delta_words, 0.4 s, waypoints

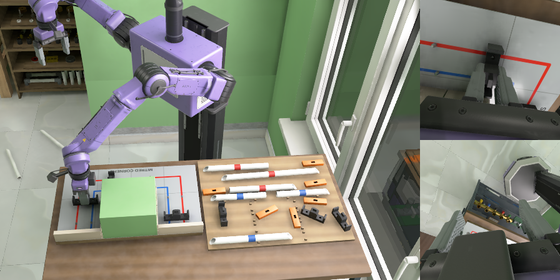R -531 1017 1489, 0 100 0, 67 0 74, 94. L -377 1304 1057, 0 100 0, -11 0 99, 21. Base. Camera 1349, 3 69 72, 100 -4 0

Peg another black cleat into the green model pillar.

R right 0 L down 3 tipaway 0 open 12 B500500500
